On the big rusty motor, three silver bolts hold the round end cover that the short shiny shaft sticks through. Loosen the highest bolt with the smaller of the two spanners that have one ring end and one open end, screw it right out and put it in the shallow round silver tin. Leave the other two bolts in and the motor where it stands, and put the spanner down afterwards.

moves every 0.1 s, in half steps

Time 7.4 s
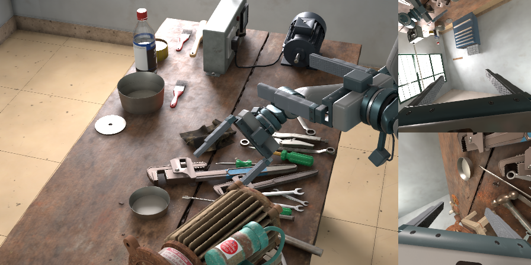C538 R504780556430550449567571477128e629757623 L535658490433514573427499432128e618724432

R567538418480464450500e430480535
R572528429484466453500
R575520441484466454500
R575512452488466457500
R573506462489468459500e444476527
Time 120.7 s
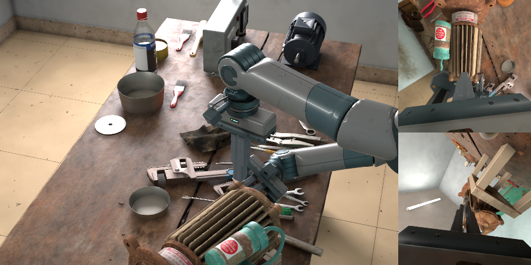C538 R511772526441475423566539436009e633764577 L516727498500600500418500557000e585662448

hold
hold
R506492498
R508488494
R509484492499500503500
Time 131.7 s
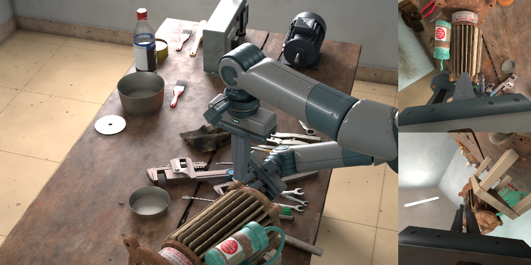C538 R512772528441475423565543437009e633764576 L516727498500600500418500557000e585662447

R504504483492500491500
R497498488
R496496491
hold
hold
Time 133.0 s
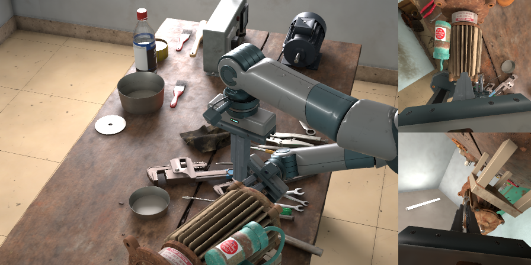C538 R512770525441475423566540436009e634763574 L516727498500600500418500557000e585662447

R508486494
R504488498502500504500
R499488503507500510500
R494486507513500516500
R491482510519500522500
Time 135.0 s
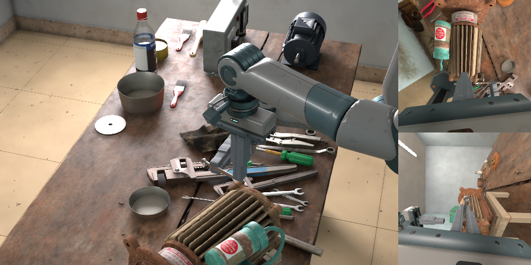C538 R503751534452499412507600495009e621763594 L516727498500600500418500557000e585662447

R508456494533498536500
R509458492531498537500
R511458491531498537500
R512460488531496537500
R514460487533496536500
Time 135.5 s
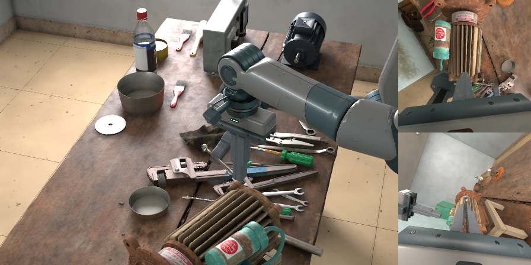C538 R504744533451508413481596520009e619762599 L516727498500600500418500557000e585662447

R517462484533498536500e488496512
R519464483533498536500e491498508
R521466482533498536500e491498508
R520466480532496534500e490498511
R522468480532496534500
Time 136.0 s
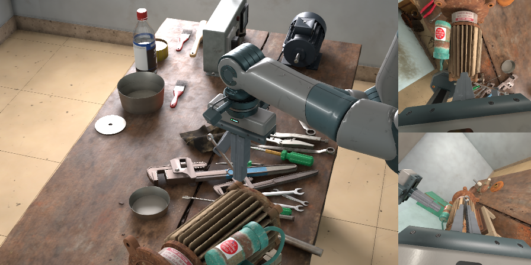C538 R506737531448517416458580542009e617761602 L516727498500600500418500557000e585662447

R524470479533496536500
R525472478533498536500
R527474477533498536500
R528476475533498536500
R528480475533498536500e498500496
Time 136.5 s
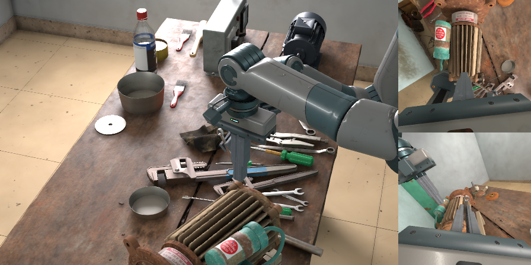C538 R510731527443524421441554559009e617761604 L516727498500600500418500557000e585662447

R528482475532498534500e501502493
R530484474532498534500e503502492
R530486474535498535500e506502493
R531490471535496535500e508502494
R531492471535496535500e510502493
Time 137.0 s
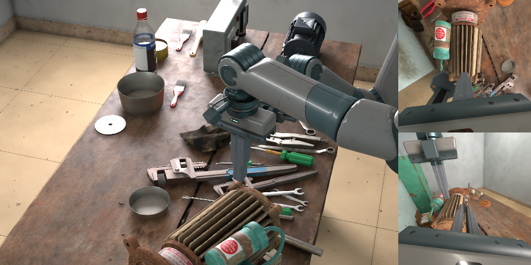C538 R515728522436527428431522569009e618762601 L516727498500600500418500557000e585662447

R532494473535498535500e512504493
R532498473535498535500e517504493
R532500473535498535500
R532504473534498533500
R530506474535498535500
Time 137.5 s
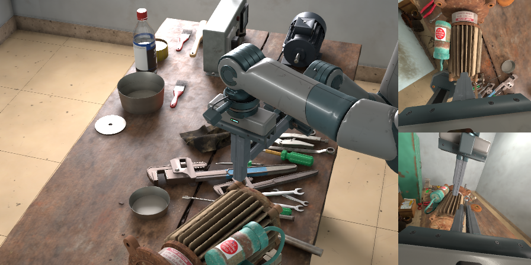C538 R521728517429527435430486570009e623762599 L516727498500600500418500557000e585662447

R530508474535498535500
R530512474535498535500
R528514475537498534500
R528516475537498534500
R526518475537498534500
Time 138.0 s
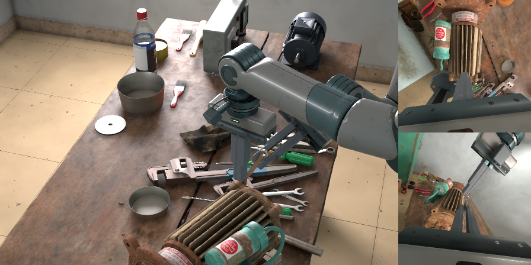C538 R526730512423524441438452562009e630763598 L516727498500600500418500557000e585662447

R525520478537498534500
R524524479537500534500
R522526481535500535500
R521528482537500534500
R519530483537500534500
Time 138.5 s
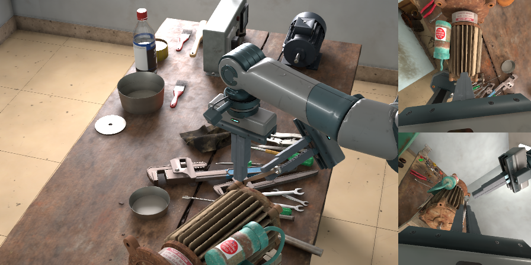C538 R530735508418517446454425547009e638763598 L516727498500600500418500557000e585662448

R518530486537500534500
R516532487537500534500
R515532489537500534500
R511534491537500534500
R510534493537500534500
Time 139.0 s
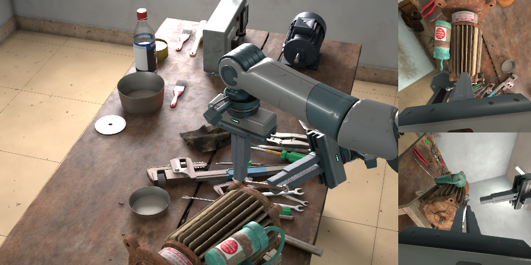C538 R533741505414509449476406525009e646762598 L516727498500600500418500557000e585662448

R508534494537500534500
R506532498533500531500
R504528498529502527500
R503522501522502521500
R501514502517502514500
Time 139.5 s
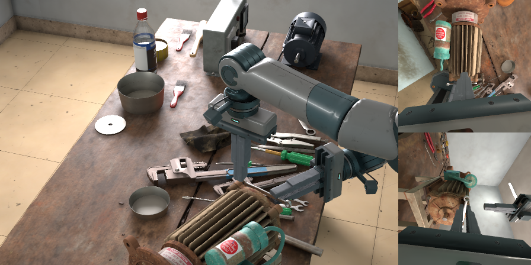C538 R534748504413501450497400504009e653761596 L516727498500600500418500557000e585662448

R503502501505502502500
R504490500494502492500
R507486497488500488500
R512486493489500490500
R516492487
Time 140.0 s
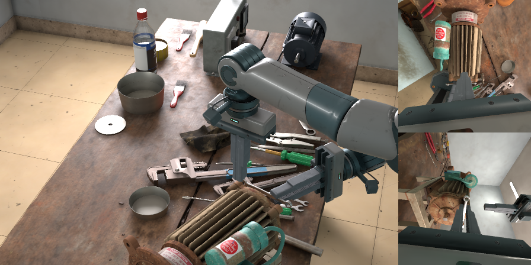C538 R535747503413503450493400506009e652761597 L516727498500600500418500557000e585662448

R519494483
hold
hold
hold
hold
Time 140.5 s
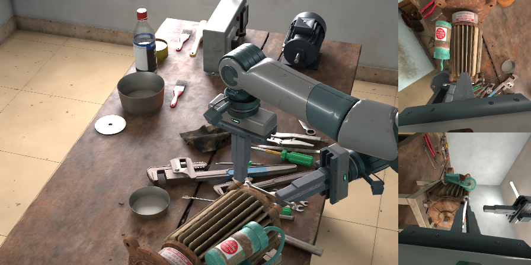C538 R537747501413503450492401507009e654761594 L516727497500600500418500557000e585662447

R509484505488500488500
R511468510474500476500
R505448517457500457500
R493432523443500444500
R472422532426500425500
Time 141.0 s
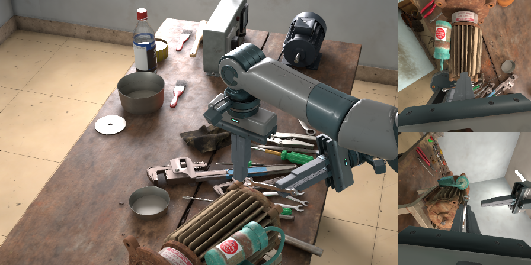C538 R537740504415510449472408528009e649762597 L516727498500600500418500557000e585662448

R456414543413500411500e389512485
R443420555406498404500e373508488
R436430567402498401500
R430454574402498401500
R425472578403498403500
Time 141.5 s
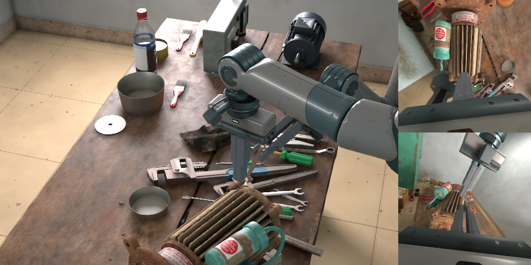C538 R524726516429527435430479568009e625763597 L516727498500600500418500557000e585662447

R422500582403500403500e432488530
R422522582400500402500e457490521
R428548575400502400500e480496504
R436568567400502400500e493500488
R449588553400502400500e503504468
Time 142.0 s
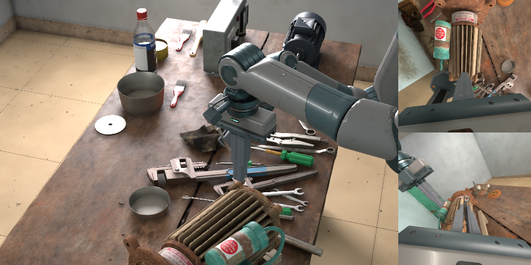C538 R508732532448519417451573548009e616761602 L516727498500600500418500557000e585662447

R461602541400502400500e510508452
R480614524399502398500e519510437
R498618505401502397500e525510428
R518618486401502397500e537508419
R532612469402502401500e543506414
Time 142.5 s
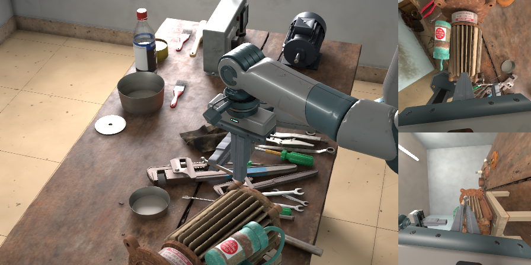C538 R503756537452492413521596479009e621763589 L516727498500600500418500557000e585662447

R543596459411500410500e548502416
R546574456422500421500e550500424
R542550460440500437500e545498439
R536534467455500452500e538498453
R522518475472500471500
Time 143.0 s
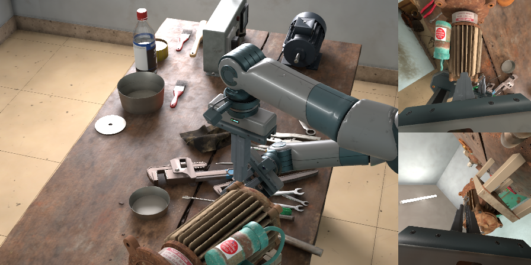C538 R510771530443476422561551440009e632763574 L516727498500600500418500557000e585662447

R508506483
R499498487
R495496489
hold
hold
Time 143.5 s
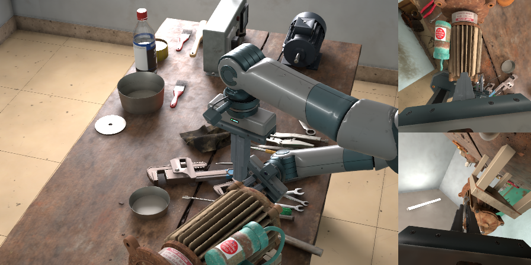C538 R511772526440475424566539436009e632763571 L516727498500600500418500557000e585662448

hold
hold
R505492496
R508486494498498501500
R509482492
R509482492
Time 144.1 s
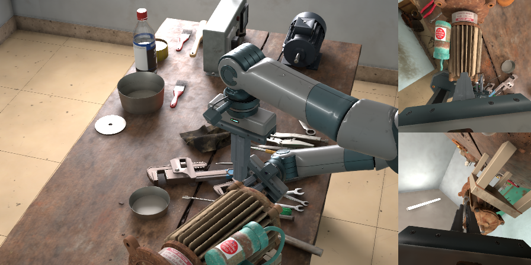C538 R512771526441474423566539436009e633763571 L516727498500600500418500557000e585662447

R509482492
R508486494501500502500
R504488498504500505500
R499488503508500509500
R496484506513500516500
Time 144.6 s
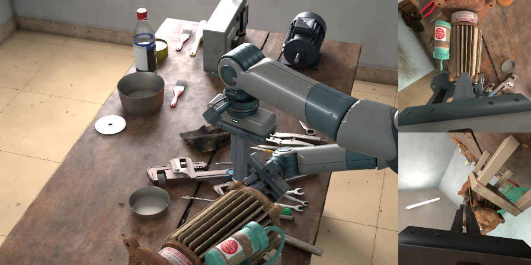C538 R512769525441475423565542437009e634763571 L516727498500600500418500557000e585662447

R492482508518500521500
R490478511523500527500
R485472515530498533500
R483468516534498538500
R483466516534498538500
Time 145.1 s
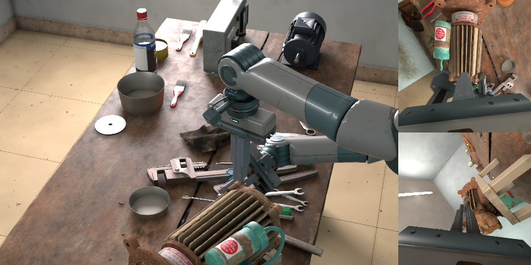C538 R509767528445480419556563446009e630764577 L516727498500600500418500557000e585662447

R486464513532500538500
R488460512532500538500
R489458509534500538500
R491458508534498538500
R493456505532498538500
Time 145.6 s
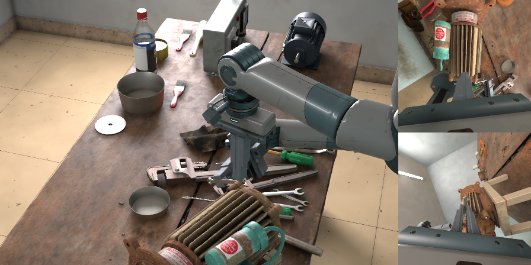C538 R505760532450487414536587466009e625764584 L516727498500600500418500557000e585662447

R495456504532498538500
R499456503531498537500
R500456500531498537500e478496519
R502456499531498537500e479496518
R503456497532498538500e479496518
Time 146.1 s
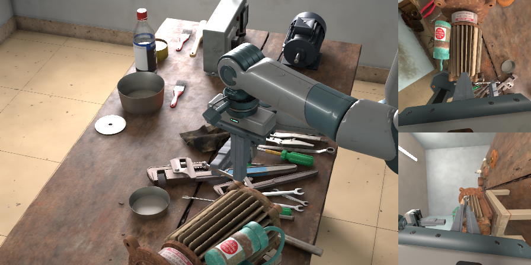C538 R503753534452496412512599489009e621763589 L516727498500600500418500557000e585662447

R507456495534498538500e481498521
R508456492533498536500
R509458492533498536500
R510458489533496536500
R512460488533496536500
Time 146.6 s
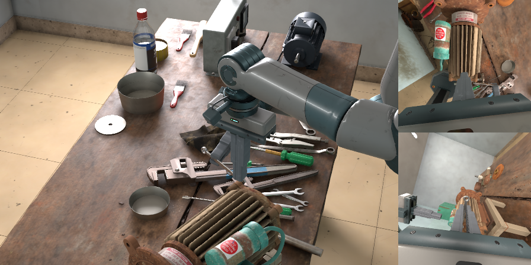C538 R503746534452506413489599512009e619763595 L516727498500600500418500557000e585662447

R516460487533496536500
R518462486531498537500
R519464483531498537500e491498510
R521464482533496536500e491498508
R522466480533496536500
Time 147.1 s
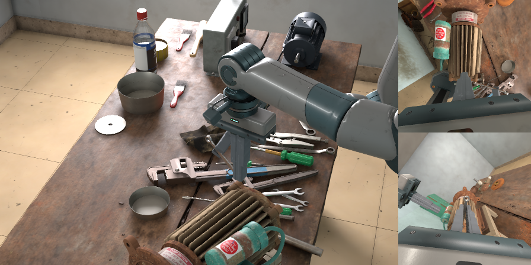C538 R506738532449515415463585538009e618762598 L516727498500600500418500557000e585662447

R524468479533496536500
R525470478533498536500
R525472476533498536500
R526474475535498535500
R528476475534496533500
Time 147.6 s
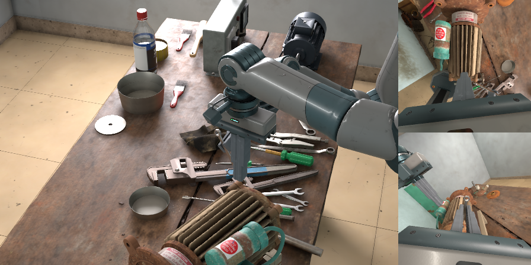C538 R509732528444522420444560556009e617762600 L516727498500600500418500557000e585662447

R528480475533496536500e500500500
R530482474533496536500
R530484474533498536500
R531486471535498535500
R531490471535498535500
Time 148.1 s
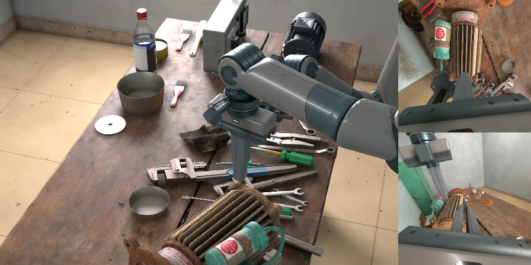C538 R514729523438527426432529568009e619762599 L516727498500600500418500557000e585662447

R531492471535498535500
R531494471535498535500
R531498471535498535500
R531500471535498535500
R532504473535496535500e525502491
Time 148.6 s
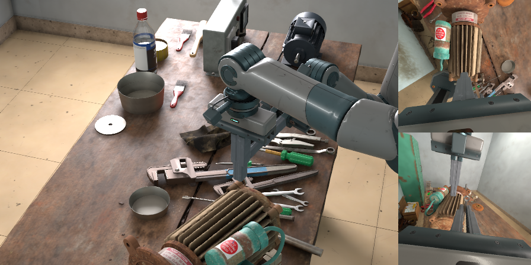C538 R520728518431528433430493571009e623763597 L516727498500600500418500557000e585662447

R532506473535496535500e527502492
R530508474535498535500e530502494
R530512474537498534500e529502496
R528514475537498534500
R528516475537498534500
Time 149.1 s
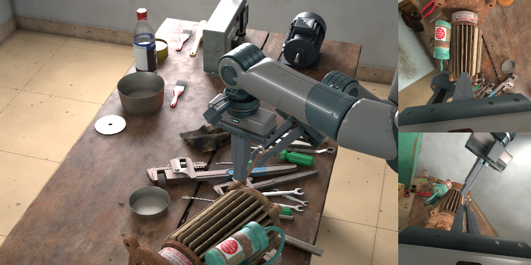C538 R525729513424525440435459564009e630763595 L516727498500600500418500557000e585662447

R527520477537498534500
R525522478537500534500
R524524479537500534500
R522526480537500534500
R521528482537500534500
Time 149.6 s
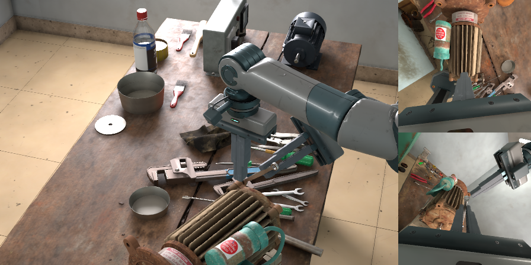C538 R530734508418519445450429550009e639763595 L516727498500600500418500557000e585662448

R520528485537500534500
R518530486537500534500
R516532487537500534500
R513534490537500534500
R511534491537500534500
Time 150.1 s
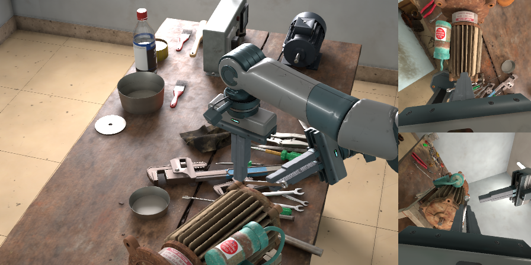C538 R533740505415511449471409530009e647762596 L516727498500600500418500557000e585662448

R510536493537500534500
R507536495537500534500
R506532498533500531500
R504528498529502527500
R503522501522502521500
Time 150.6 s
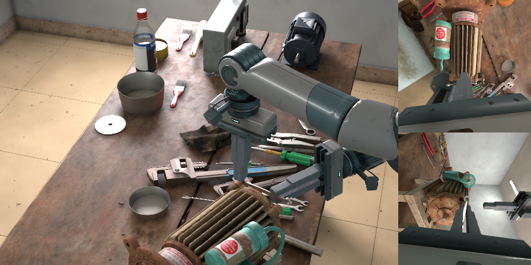C538 R534747504413502450494400507009e653761595 L516727498500600500418500557000e585662448

R501514502517502514500
R503502501505500502500
R503490501494502492500
R507486497488502488500
R510486493489502490500
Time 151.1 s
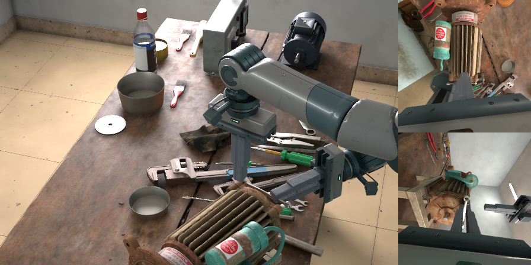C538 R534748504413502451495400505009e654761595 L516727498500600500418500557000e585662448

R516490487493500494500
R520494485
R516496487
R509500492
hold
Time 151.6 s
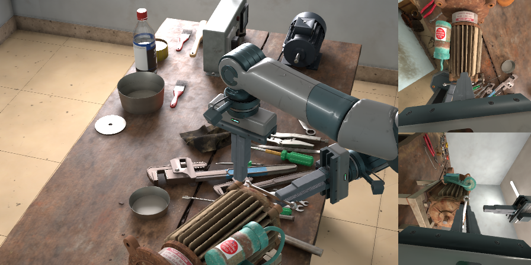C538 R537747501413503451492401508009e656761592 L516727498500600500418500557000e585662447

hold
hold
hold
R507484506489500490500
R512468512474500476500
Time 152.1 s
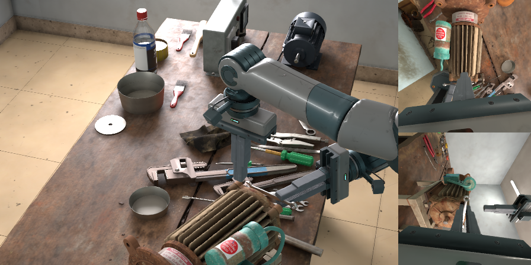C538 R537746502413504451489401511009e656761592 L516727498500600500418500557000e585662447

R504446518457500457500
R492432521443500444500
R472418532426498425500
R457414543413498411500
R444418557406498404500e368510488
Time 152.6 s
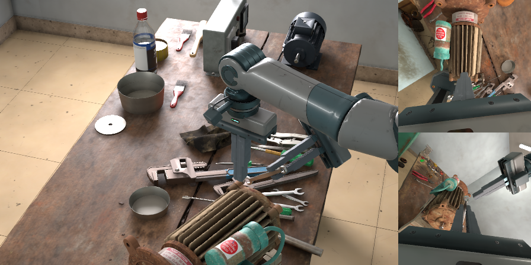C538 R533733507418518446452427548009e642763595 L516727498500600500418500557000e585662448

R436430567402498401500e368502492
R426452576400498400500
R422474582400500400500
R420502583400500400500e426490526
R422524582400500400500e451492517
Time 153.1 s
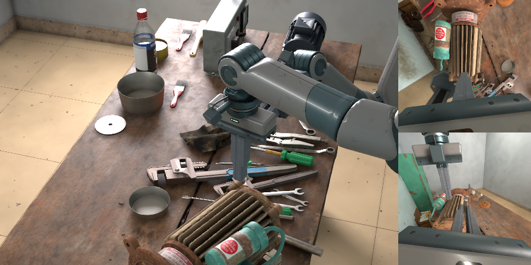C538 R515726525439526425432531566009e619762598 L516727498500600500418500557000e585662447

R428550575400500400500e474496500
R436570567400502400500e488498483
R451590552399502398500e501502467
R465604539399502398500e508506453
R483614521401502399500e515508439
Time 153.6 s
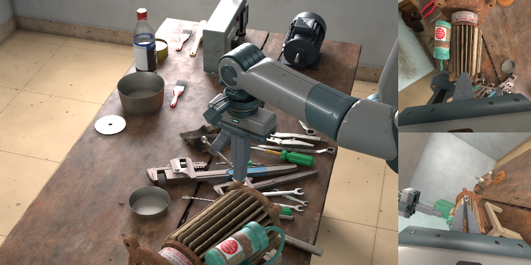C538 R503744537452505412485598514009e617762595 L516727498500600500418500557000e585662447

R500618504401502399500e523508429
R519618483401502399500
R534612468402502401500
R543594459413500409500
R547572458424500422500
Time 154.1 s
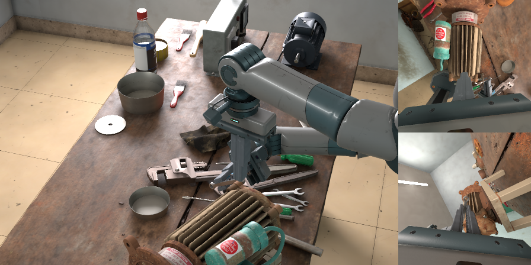C538 R507767533446480418551570450009e625764579 L516727498500600500418500557000e585662447

R542548462441500439500
R534532468457500456500
R520516476474500474500
R505506482
R498498486496500495500
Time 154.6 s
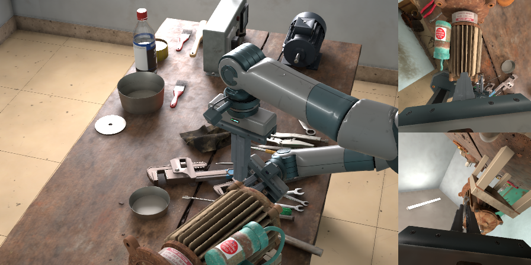C538 R512773527440475424565540436009e633763570 L516727498500600500418500557000e585662447

R496496491
R499496494
hold
hold
R502496499
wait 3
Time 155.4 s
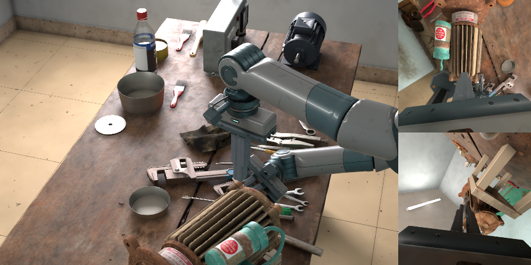C538 R511772526440475424566540436009e632763569 L516727498500600500418500557000e585662447

R505492496498498501500
R508488492
R509484492
R509482492e508500503
R509484492e509500511
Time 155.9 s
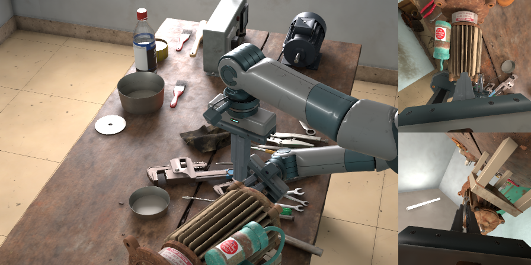C538 R512770525441474423566539436009e633763569 L516727498500600500418500557000e585662447

R508484494e507502517
R504488498504500505500e500502515
R499488503507500510500e490502513
R495484504512500517500
R492482508518500521500
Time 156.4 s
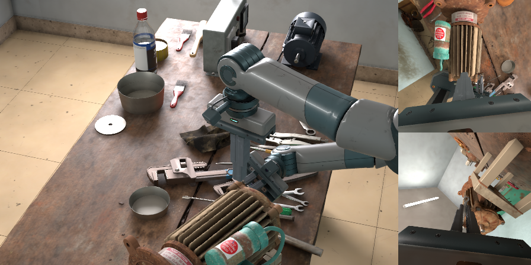C538 R512769526441476423564544437009e634763573 L516727498500600500418500557000e585662447

R490476511525498526500
R485472515530498533500
R483468516532498538500
R485466515532498538500
R487464515534500538500
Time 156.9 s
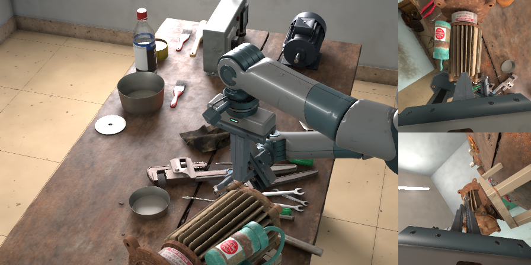C538 R508765530447482417551571452009e628764579 L516727498500600500418500557000e585662447

R488462512534500538500
R490458511532500538500
R491456508532498538500
R494456507532498538500
R495456504532498538500
